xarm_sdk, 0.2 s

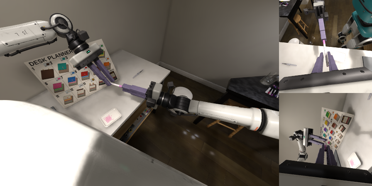R 389 216 1001, -2 100 -4, 0 -4 -100, 9. L 390 303 1007, 0 -55 -84, -100 0 0, 18. Base. Head 24 52. Camera 139 31 1345, 57 25 -78, 41 -91 0
right.set_servo_cartesian([389.1, 216.4, 1001.1, -92.2, 0.1, 1.1])
right.set_gripper_position(62)
left.set_servo_cartesian([389.8, 302.8, 1007.3, 179.8, -33.1, -89.6])
left.set_gripper_position(122)
base.move(0.0, 0.0, 0.0)
head.move(24.1, 51.6)

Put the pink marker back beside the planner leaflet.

right.set_servo_cartesian([389.3, 216.5, 1001.1, -92.2, 0.1, 1.1])
right.set_gripper_position(0)
left.set_servo_cartesian([389.4, 318.8, 1009.7, 180.1, -37.3, -89.3])
base.move(-0.2, 0.0, 0.0)
